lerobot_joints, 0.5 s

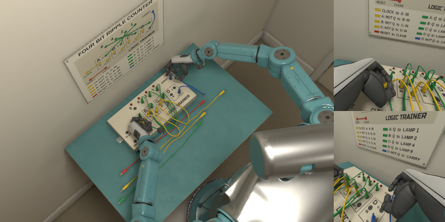R joints 76 34 -89 60 116 -32 2, 625 -138 114, -15 55 -82, 97 25 -1, 4, tips 18 33 107, 18 61 108, 7 43 74. L joints 42 32 -62 92 3 -39 115, 578 77 72, 32 -69 -65, -91 -42 0, 0, tips 17 -38 106, 19 -53 108, 6 -45 63. Torso joints 339. Base. Camera 151 345 1387, 27 -26 -93, -69 -73 0
{"right_j1.pos": 76.4, "right_j2.pos": 33.5, "right_j3.pos": -89.3, "right_j4.pos": 60.1, "right_j5.pos": 116.4, "right_j6.pos": -32.1, "right_j7.pos": 1.7, "right_grip.pos": 4, "right_thumb_x.pos": 17.9, "right_thumb_y.pos": 33.4, "right_thumb_z.pos": 106.6, "right_index_x.pos": 18.2, "right_index_y.pos": 60.7, "right_index_z.pos": 107.8, "right_middle_x.pos": 6.6, "right_middle_y.pos": 43.5, "right_middle_z.pos": 74.4, "left_j1.pos": 41.6, "left_j2.pos": 31.6, "left_j3.pos": -61.9, "left_j4.pos": 92.1, "left_j5.pos": 2.8, "left_j6.pos": -39.0, "left_j7.pos": 115.4, "left_grip.pos": 0, "left_thumb_x.pos": 17.2, "left_thumb_y.pos": -38.4, "left_thumb_z.pos": 106.0, "left_index_x.pos": 18.9, "left_index_y.pos": -52.8, "left_index_z.pos": 108.0, "left_middle_x.pos": 6.5, "left_middle_y.pos": -45.2, "left_middle_z.pos": 63.2, "t1.pos": 339.3, "forward.pos": 0.0, "left.pos": 0.0, "turn_left.pos": 0.0}

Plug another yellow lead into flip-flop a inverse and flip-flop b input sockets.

{"right_j1.pos": 76.4, "right_j2.pos": 33.0, "right_j3.pos": -89.1, "right_j4.pos": 59.4, "right_j5.pos": 116.4, "right_j6.pos": -32.5, "right_j7.pos": 1.0, "right_grip.pos": 4, "right_thumb_x.pos": 18.2, "right_thumb_y.pos": 33.4, "right_thumb_z.pos": 106.2, "right_index_x.pos": 18.2, "right_index_y.pos": 60.6, "right_index_z.pos": 107.8, "right_middle_x.pos": 6.5, "right_middle_y.pos": 43.2, "right_middle_z.pos": 75.1, "left_j1.pos": 39.3, "left_j2.pos": 30.7, "left_j3.pos": -58.1, "left_j4.pos": 94.1, "left_j5.pos": -0.8, "left_j6.pos": -36.4, "left_j7.pos": 118.0, "left_grip.pos": 0, "left_thumb_x.pos": 17.8, "left_thumb_y.pos": -44.3, "left_thumb_z.pos": 103.1, "left_index_x.pos": 19.7, "left_index_y.pos": -46.8, "left_index_z.pos": 104.1, "left_middle_x.pos": 6.5, "left_middle_y.pos": -44.7, "left_middle_z.pos": 63.8, "t1.pos": 339.3, "forward.pos": -0.1, "left.pos": 0.0, "turn_left.pos": 0.0}
